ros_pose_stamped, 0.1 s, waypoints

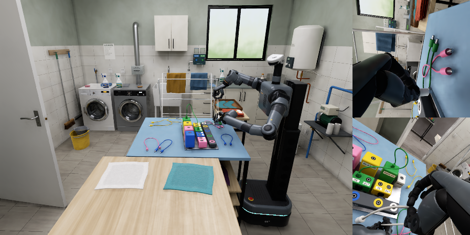R 512 6 286, 1 1 -100, 99 -17 1, 0, tips 18 36 108, 24 51 110, 6 45 63, -14 43 56. L 510 0 81, 69 -28 -67, 14 96 -25, 0, tips 15 -38 124, 24 -48 124, 6 -51 125, -13 -48 121. Base. Camera 680 1746 736, 10 -94 -34, -99 -11 0
right_pose: {position: {x: 0.5115, y: 0.0064, z: 0.2856}, orientation: {x: -0.764, y: -0.646, z: -0.006, w: 0.001}}
right_gripper: {position: 0.0000}
right_thumb: {thumb_x: 0.0178, thumb_y: 0.0364, thumb_z: 0.1083}
right_index: {index_x: 0.0243, index_y: 0.0510, index_z: 0.1098}
right_middle: {middle_x: 0.0056, middle_y: 0.0451, middle_z: 0.0627}
right_ring: {ring_x: -0.0135, ring_y: 0.0426, ring_z: 0.0562}
left_pose: {position: {x: 0.5102, y: 0.0001, z: 0.0807}, orientation: {x: 0.013, y: 0.913, z: -0.145, w: 0.382}}
left_gripper: {position: 0.0000}
left_thumb: {thumb_x: 0.0153, thumb_y: -0.0385, thumb_z: 0.1243}
left_index: {index_x: 0.0236, index_y: -0.0481, index_z: 0.1241}
left_middle: {middle_x: 0.0056, middle_y: -0.0515, middle_z: 0.1250}
left_ring: {ring_x: -0.0126, ring_y: -0.0478, ring_z: 0.1209}
base: {forward: 0.0000, left: 0.0000, turn_left: 0.000}

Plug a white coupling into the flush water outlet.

right_pose: {position: {x: 0.5144, y: 0.0067, z: 0.2931}, orientation: {x: -0.764, y: -0.646, z: -0.006, w: 0.001}}
right_thumb: {thumb_x: 0.0179, thumb_y: 0.0446, thumb_z: 0.1041}
right_index: {index_x: 0.0233, index_y: 0.0440, index_z: 0.1048}
right_ring: {ring_x: -0.0134, ring_y: 0.0425, ring_z: 0.0563}
left_pose: {position: {x: 0.5126, y: -0.0015, z: 0.0897}, orientation: {x: 0.013, y: 0.913, z: -0.144, w: 0.381}}
left_thumb: {thumb_x: 0.0184, thumb_y: -0.0577, thumb_z: 0.1174}
left_index: {index_x: 0.0228, index_y: -0.0377, index_z: 0.1200}
left_middle: {middle_x: 0.0056, middle_y: -0.0449, middle_z: 0.1219}
left_ring: {ring_x: -0.0122, ring_y: -0.0481, ring_z: 0.1209}
base: {forward: 0.0001, left: 0.0000, turn_left: 0.000}
